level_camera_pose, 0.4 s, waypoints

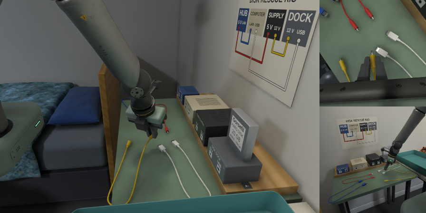R -21 384 599, 16 91 37, 92 0 -40, 10. Base. Camera 455, 0 43 90, 100 -1 0
R495596400516591537592500460010 B500500500

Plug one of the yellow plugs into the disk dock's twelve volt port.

R506594391531591526564500423000
